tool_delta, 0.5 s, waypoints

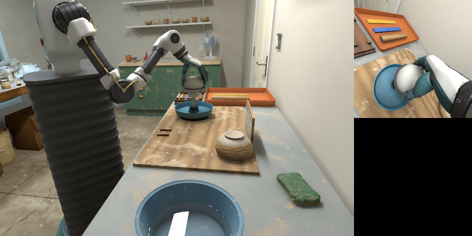R 69 229 1061, -1 100 -1, 97 1 25, 87, tips 16 -5 124, 21 96 126, 4 97 126, -12 93 122, -28 94 107. Base. Camera 412, -2 36 93, 100 5 0

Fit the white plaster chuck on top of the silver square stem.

R501500506500500506485t496531501i500483501m501492500r500497500l500500501 B500500500
